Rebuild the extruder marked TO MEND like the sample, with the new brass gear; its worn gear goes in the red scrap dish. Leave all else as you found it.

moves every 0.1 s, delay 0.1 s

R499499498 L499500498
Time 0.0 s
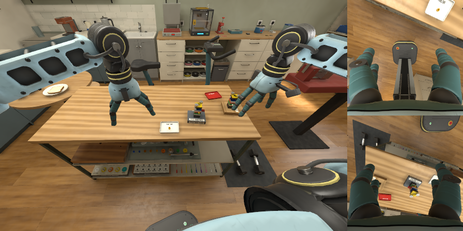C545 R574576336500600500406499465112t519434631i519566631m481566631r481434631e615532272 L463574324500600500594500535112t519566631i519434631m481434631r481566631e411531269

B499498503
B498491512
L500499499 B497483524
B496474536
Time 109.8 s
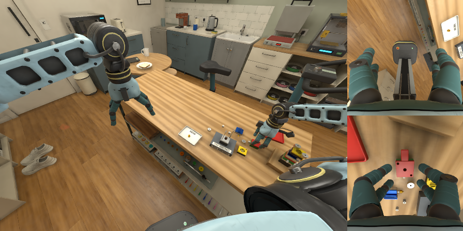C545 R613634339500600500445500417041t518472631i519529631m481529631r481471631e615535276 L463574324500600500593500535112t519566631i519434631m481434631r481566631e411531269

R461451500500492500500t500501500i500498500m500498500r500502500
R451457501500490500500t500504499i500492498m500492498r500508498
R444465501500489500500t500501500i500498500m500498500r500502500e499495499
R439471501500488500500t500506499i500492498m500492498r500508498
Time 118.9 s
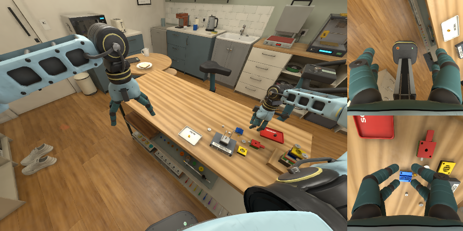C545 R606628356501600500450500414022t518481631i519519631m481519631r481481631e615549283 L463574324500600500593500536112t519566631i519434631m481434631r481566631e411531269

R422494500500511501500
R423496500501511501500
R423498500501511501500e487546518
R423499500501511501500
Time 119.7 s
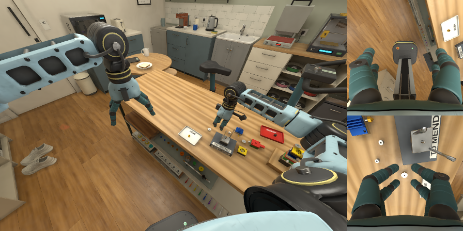C545 R558628356500600499431500428022t518481631i519519631m481520631r481481631e604575295 L463574324500600500593500535112t519566631i519434631m481434631r481566631e411530269

R424510499501510500500
R424514499501510501500
R427520499501510501500
R433525499500509501500
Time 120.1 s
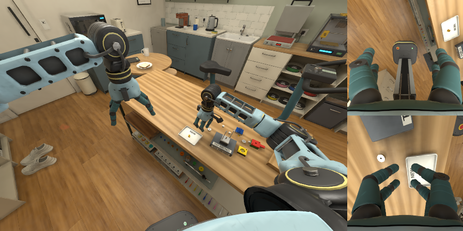C545 R534632356500600499423500436022t518481631i519519631m481520631r481481631e589586304 L464574324500600500593500535112t519566631i519434631m481434631r481566631e411530269

R448528499501507500500
R465527499501505500500
R482520498
R492511498
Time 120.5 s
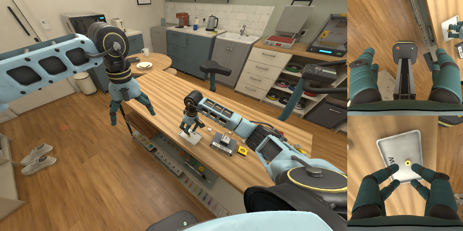C545 R521641356501600499419500441022t518481631i519519631m481520631r481481631e578591306 L464574324500600500593500535112t519566631i519434631m481434631r481566631e412530269

hold
hold
hold
hold
R501505499
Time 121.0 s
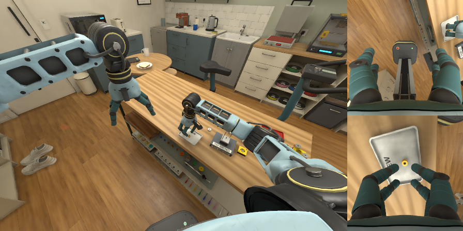C545 R520642356500600500419500441022t518481631i519519631m481520631r481481631e578591306 L464574324500600500593500535112t519566631i519434631m481434631r481566631e411530269

R501511498
R501514498
R500512498
R500508499
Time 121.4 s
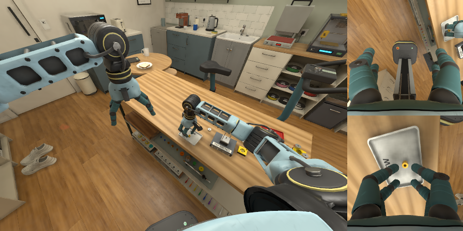C545 R520645356500600500419500441022t518481631i519519631m481520631r481481631e577592305 L464574324500600500593500535112t519566631i519434631m481434631r481566631e411530269

hold
hold
Rt500505500i500495500m500495500r500505500
hold
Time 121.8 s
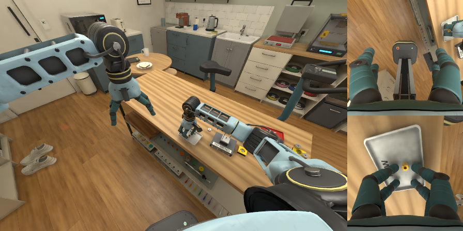C545 R520647356500600500419500441022t518481631i519519631m481519631r481481631e577593305 L464574324500600500593500535112t519566631i519434631m481434631r481566631e411530269

Rt500505500i500495500m500494500
Rt500504500i500495500m500495500r500505500
Rt500503499i500495498m500495498r500504499
Rt500502500i500498500m500498500r500503500
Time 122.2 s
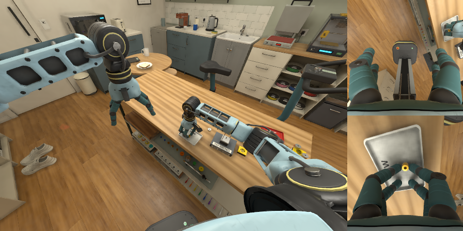C545 R520647356500600500419500441010t518487631i519513631m481513631r481487631e577593305 L464574324500600500593500535112t519566631i519434631m481434631r481566631e411530269

Rt500503499i500495499m500496499r500503499
Rt500506498i500491497m500492497r500507497
R499497498t500508496i500487494m500488495r500510495
R500488498t500507497i500489495m500492496r500508496
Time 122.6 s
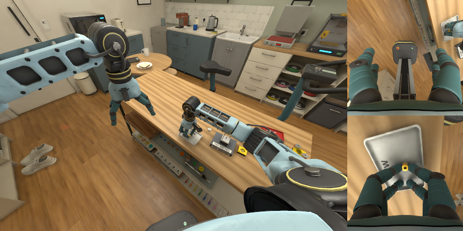C545 R520647356500600500419500441007t518488631i519512631m481507629r481492629e578593305 L464574324500600500593500535112t519566631i519434631m481434631r481566631e411530269

R502476498500499500500m500495498r500505498
R511462495500494500500t500507497i500488495m500494497r500506498
R523452491500489500500t500508497r500507498
R535448486500484500500i500487495m500493497r500507497
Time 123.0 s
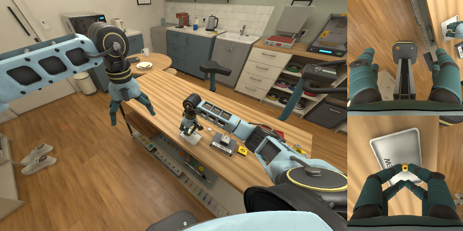C545 R522639355500600500421500439006t518489630i519512631m481505629r481493629e581589306 L464574324500600500593500535112t519566631i519434631m481434631r481566631e412530269

R545448483500480500500
R552450480500477500500
R555453479499475499500t500507498i500488495m500494498r500505498
R557458478499474499500
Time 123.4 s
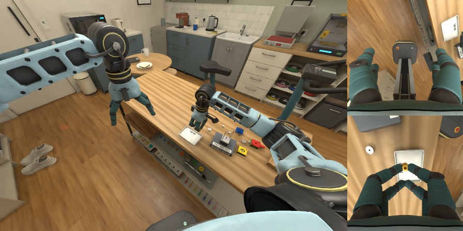C545 R536623351499600501436500423006t518489630i519512631m481506629r481494629e596580301 L464574324500600500593500535112t519566631i519434631m481434631r481566631e411530269

R557462478499474499500t500506498i500489496m500495498r500504498
R557469478499474499500t500505498i500491497m500497499r500503499
R554476479499475499500t500504499i500493498m500499500r500501500
R545489482499479499500t500503499i500495498m500501500r500499500
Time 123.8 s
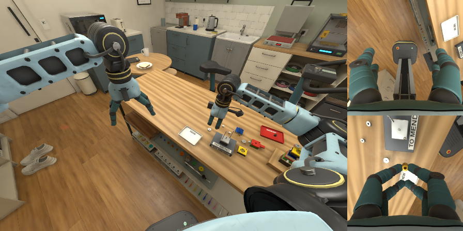C545 R554612344499600500459500409007t518489631i519512631m481506629r481493629e611563290 L464574324500600500593500535112t519566631i519434631m481434631r481566631e411530269

R533504486499484499500t500502499i500496498m500501500r500498500
R520524491m500502500
R510540495500495500500t500502500i500497499r500498501
R504544498t500503499i500494498m500499500r500501500
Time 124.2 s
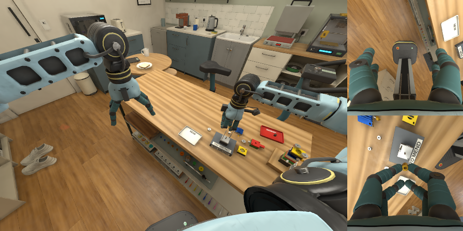C545 R564614341500600500475500403008t518488631i519512631m481508630r481491629e615551284 L463574324500600500593500536112t519566631i519434631m481434631r481566631e411531269

R501539498t500506498i500491496m500495498r500505498
R500525498i500492497m500496499r500504499
R499513498t500504498m500498499r500502499
Rt500504499i500494498m500500501r500501500
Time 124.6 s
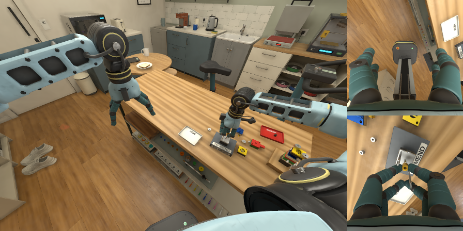C545 R565626340500600500476500403007t518488631i519512631m481506629r481492629e614554284 L463574324500600500593500535112t519566631i519434631m481434631r481566631e411530269

Rt500503499i500495498m500501500r500499500
Rm500501500
Rt501503499i500496499m500501500r500499501
Rt501502499i500497499m500502500r500499500
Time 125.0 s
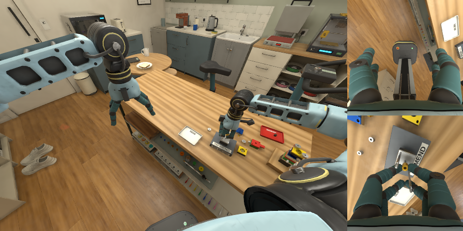C545 R565627340500600500476500403008t518488631i519512631m481507630r481491629e614554285 L463574324500600500593500535112t519566631i519434631m481434631r481566631e411530269

R500499499i500496499m500501500
R500500499t500502499r500499500
R500502499500501500500t500504499i500494498m500498500r500502500
R500504499t500506498i500491496m500495498r500505498
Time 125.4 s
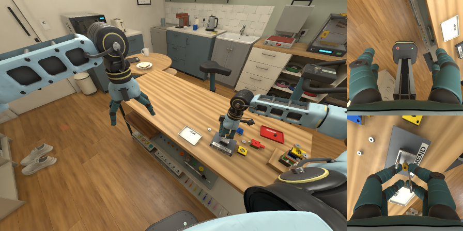C545 R565627341500600500476500403008t519488631i519512631m481508630r481491630e614554285 L463574324500600500593500535112t519566631i519434631m481434631r481566631e411530269

R500505499i500490496m500494498
R500506499t500505498i500492497m500497499r500503499
R500508499t500504499i500494498m500499500r500501500
R499510499t500503499i500495498m500501500r500499500
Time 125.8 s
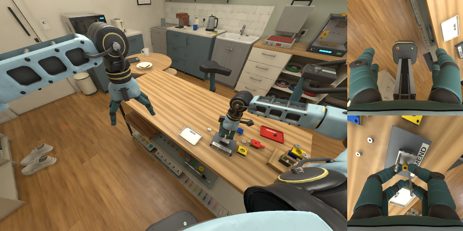C545 R565629341500600500475500403007t519489631i519512631m481506629r481492629e614555285 L463574324500600500593500535112t519566631i519434631m481434631r481566631e411530269

R499510499i500496498r500499500
R499508498t500502500i500496499m500502501r500498501
R500505498i501497499
Rt500502499i501496499
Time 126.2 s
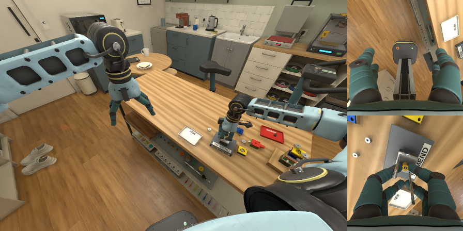C545 R565632341500600500475500403008t519488631i519513631m481508630r481491630e614557285 L463574324500600500593500535112t519566631i519434631m481434631r481566631e411530269

Ri501497499
Ri501497499m500501500r500499500
Ri501497499
Ri501497499m500501500
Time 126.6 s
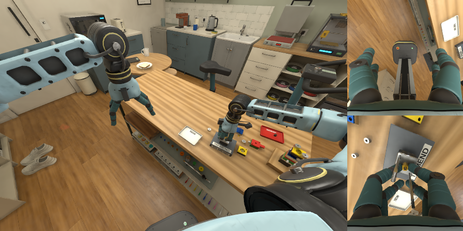C545 R565633341500600500475500403008t519488631i519513631m481509630r481490630e614557285 L463574324500600500593500535112t519566631i519434631m481434631r481566631e411530269

Rt500501499i501498499
Rt500501500i500499500
Rt500499500i500501500r500499500
Rt500497500i500503500m500503500r500497500
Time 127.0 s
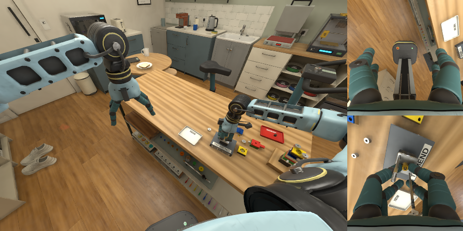C545 R565633341500600500475500403010t519487631i519513631m481509630r481489630e614557285 L463574324500600500593500535112t519566631i519434631m481434631r481566631e411530269

Rt500495500i500505500m500505500r500495500
Rt500494500i500506500m500509501r500493501
Rr500494501
hold
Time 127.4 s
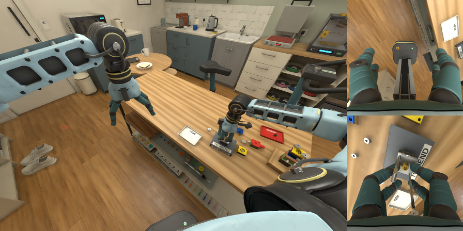C545 R565633341500600500475500403021t519481631i519519631m481516631r481483631e614557285 L463574324500600500593500535112t519566631i519434631m481434631r481566631e411530269

Rm500503500
hold
Rr500499500
hold
R499498499
R499489499
R499477499t500494500i500505500m500506500r500494500
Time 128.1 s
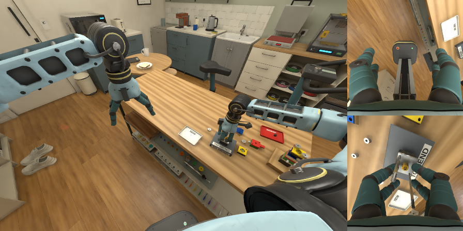C545 R565632341500600500475500403023t519481631i519520631m481519631r481481631e614557285 L463574324500600500593500535112t519566631i519434631m481434631r481566631e411530269

R500461498t500485500i500514500m500515500r500485500
R500449498
R505446498500501499500
R511452498500502500500
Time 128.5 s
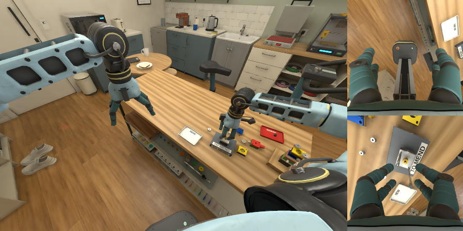C545 R565620340500600500475500403048t519467631i519531632m481531631r481469631e615550283 L463574324500600500593500535112t519566631i519434631m481434631r481566631e411530269

R524469498500505500500
R538486497500507500500
R550506496500510500500
R557519496500511500500
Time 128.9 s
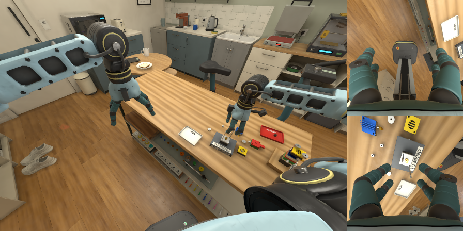C545 R573611340500600500470500405051t519466631i519533631m481534631r481466631e616539277 L463574324500600500593500535112t519566631i519434631m481434631r481566631e411530269

R559529496500512499500
R559535496500512499500
R557539496500512499500
R556541496500512499500
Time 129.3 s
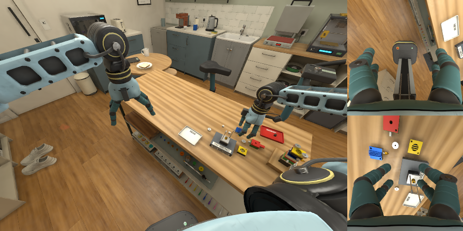C545 R592621340499600500458500409051t519466631i519534631m481534631r481466631e616534274 L463574324500600500593500535112t519566631i519434631m481434631r481566631e411531269

R554543496500511499500
R550542496500510499500
R540537496501508499500
R528530497501506499500
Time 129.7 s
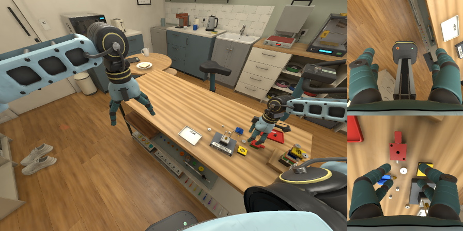C545 R609634339499600500447499415051t519466631i519534631m481534631r481466631e616538275 L463574324500600500593500535112t519566631i519434631m481434631r481566631e411531269

R516519497
hold
hold
hold
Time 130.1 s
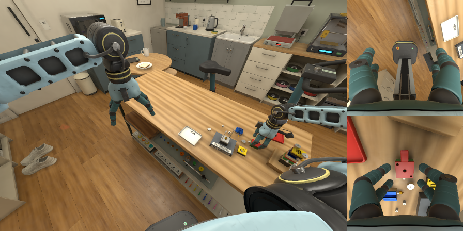C545 R614641339500600500444500417051t519466631i519534631m481534631r481466631e616540276 L463574324500600500593500535112t519566631i519434631m481434631r481566631e411531269

R500500499
hold
R499500499
R499505499
R499510499499500500500
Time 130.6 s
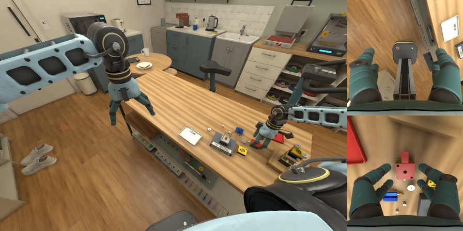C545 R614641339500600500444500417051t519466631i519534631m481534631r481466631e616540277 L463574324500600500593500536112t519566631i519434631m481434631r481566631e411531269

R499515499
R499516499
R499514499
R499510499
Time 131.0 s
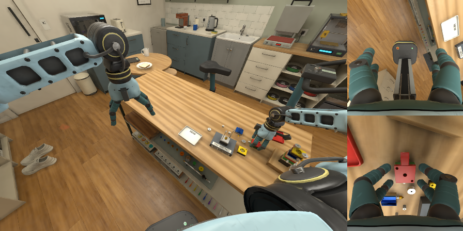C545 R614646339500600499444499417051t519466631i519534631m481534631r481466631e616544278 L463574324500600500593500535112t519566631i519434631m481434631r481566631e411531269

R499506499
hold
hold
Rt500505500i500495500m500495500r500505500
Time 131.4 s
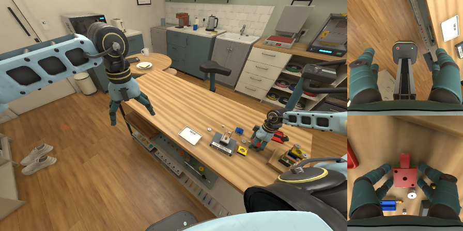C545 R614648339500600499444500417051t519466631i519534631m481534631r481466631e616545279 L463574324500600500593500535112t519566631i519434631m481434631r481566631e411531269

hold
Rt500505500i500495500m500495500r500505500
Rt500505500i500495500m500495500r500505500
Rt500503499i500495499m500496499r500505499
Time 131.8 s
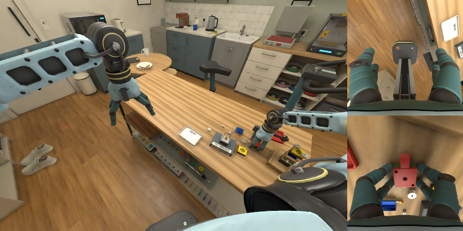C545 R614648339500600500444500417042t519471631i519529632m481529631r481470631e616545279 L463574324500600500593500536112t519566631i519434631m481434631r481566631e411531269

Rt500507499i500489498m500490498r500511498
Rt500510497i500483495m500485496r500516496
Rt500511497i500482495m500484496r500516496
R500497499
R499489499
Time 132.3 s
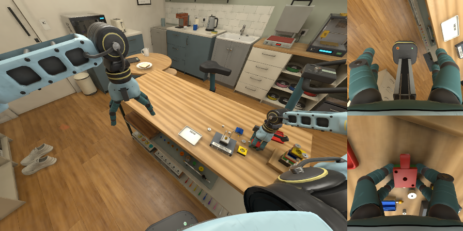C545 R614648339500600499444500417037t519474630i519526631m481526631r481473631e616545279 L463574324500600500593500535112t519566631i519434631m481434631r481566631e411531269

R498477499
R493460499
R487447499
R476441499499500500500
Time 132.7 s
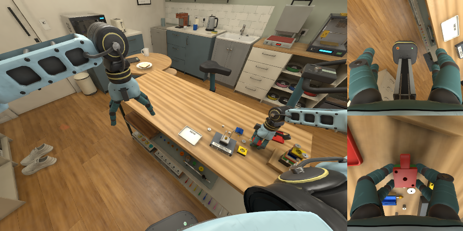C545 R613640339500600500444500417036t519474630i519526631m481526631r481473631e616539276 L463574324500600500593500536112t519566631i519434631m481434631r481566631e411530269

R466441499
R456446500498500500500e499487492
R448453500497500500500
R441461501
